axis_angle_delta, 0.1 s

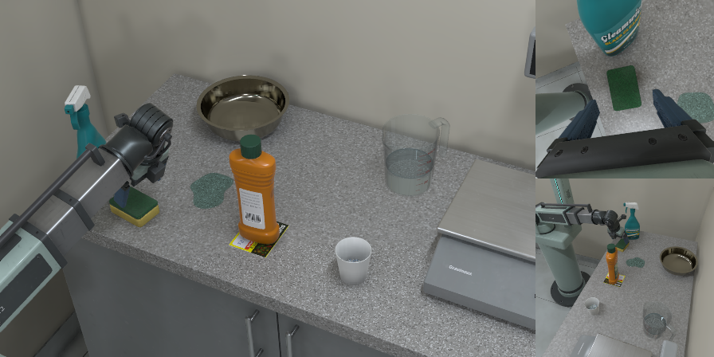R 95 644 959, -37 8 -92, 19 98 0, 94. Camera 1084 -428 2189, -40 64 -65, 88 48 -6

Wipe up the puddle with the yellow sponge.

position: -0.2 -0.1 -0.4; rotation: -0.09 0.12 0.99 0.7
